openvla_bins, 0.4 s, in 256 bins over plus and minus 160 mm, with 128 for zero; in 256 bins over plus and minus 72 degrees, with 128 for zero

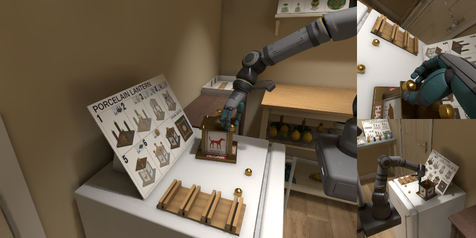R 180 19 747, 3 91 41, -80 27 -54, 27, tips 13 20 104, 17 60 106, 3 59 106. Base. Camera 459, -3 -92 -40

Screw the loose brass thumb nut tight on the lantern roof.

128 129 128 125 54 96 87 128 128 128 128 128 128 128 128 128 128 128 128
